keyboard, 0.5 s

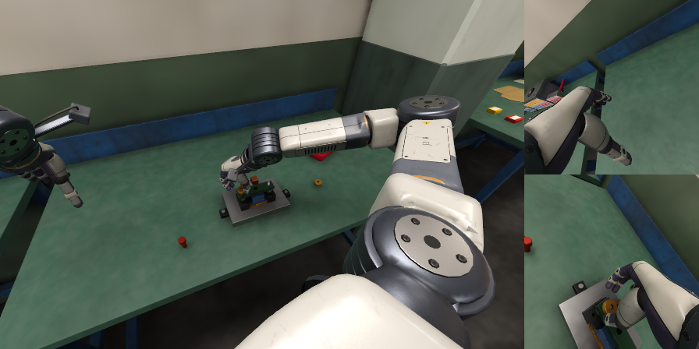R -83 490 458, 0 100 0, -81 0 59, 40, tips 4 14 124, 24 69 125, 6 70 126, -10 41 66, -21 39 60. L -413 333 317, 0 100 0, 72 0 -69, 96, tips 15 12 123, 21 -106 124, 4 -106 125, -13 -107 122, -28 -104 102. Base. Head -46 43. Camera 586, 0 68 73, 100 0 0

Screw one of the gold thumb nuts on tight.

R> d38 s12 x10 thumb -1 -1 -1 B 0 0 0.1
